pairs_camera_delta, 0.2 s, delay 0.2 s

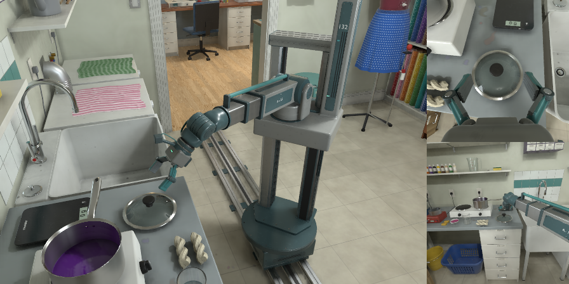R -185 124 1089, -64 76 10, -42 -46 78, 96. Base. Camera 780, -2 -86 -51

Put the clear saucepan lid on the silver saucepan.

position x=-14 y=+29 z=+6 | base forward=+0 left=+0 turn_left=+0.0
